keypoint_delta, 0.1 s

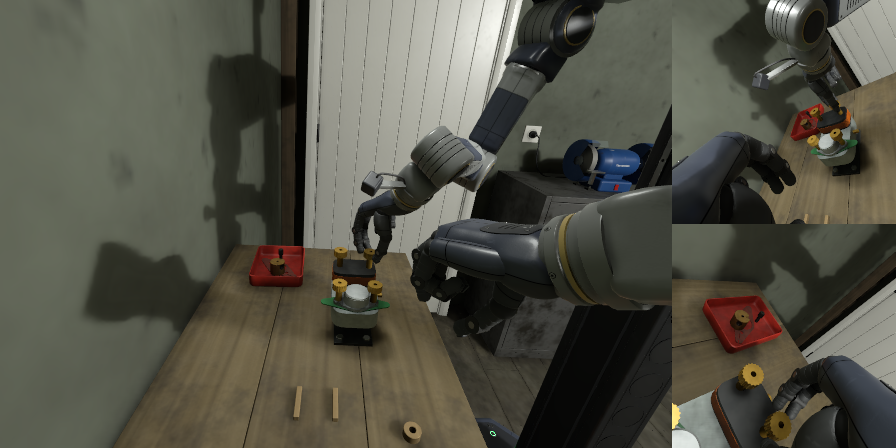R 87 295 565, 0 100 0, -51 0 86, 28, tips 19 26 123, 24 69 125, 5 69 126, -10 43 56, -22 41 51. L 127 203 277, -16 95 26, 51 31 -81, 32, tips 15 -23 124, 24 -70 126, 7 -70 125, -10 -40 66, -21 -39 60. Base. Camera 430, 2 39 92, 100 -6 0

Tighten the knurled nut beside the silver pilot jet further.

R499499500502499496498499504t498497501i500502500m501502500r500498504l501498505 L500500500502501497497499504t500500500i500500500m500500500r500500499l501500500 B500500500
